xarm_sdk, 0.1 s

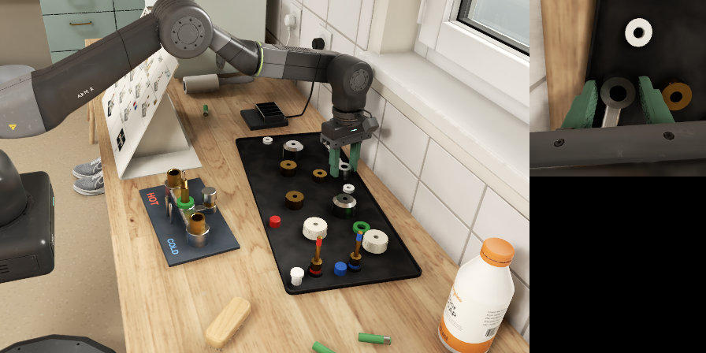R 819 -45 25, 2 -10 -99, -98 -19 0, 44. Base. Camera 299 -918 670, 29 78 -56, 95 -32 4
arm.set_servo_cartesian([818.9, -45.3, 24.5, -180.0, -5.8, -78.9])
arm.set_gripper_position(339)
base.move(0.0, 0.0, 0.0)

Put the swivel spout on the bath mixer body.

arm.set_servo_cartesian([818.8, -46.1, 24.6, -180.0, -5.8, -78.4])
arm.set_gripper_position(30)
base.move(0.1, 0.1, 0.0)
